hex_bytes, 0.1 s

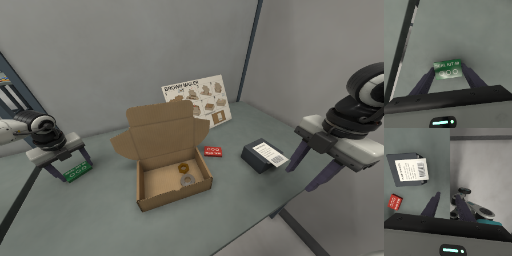R 307 325 210, 0 100 0, 28 0 -96, 50. L -480 457 328, -14 98 10, 58 0 82, 84. Base. Camera 1276, 0 59 81, 100 0 0

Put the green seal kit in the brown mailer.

8008008008008008009BD8278056EA8008008006C5800800800
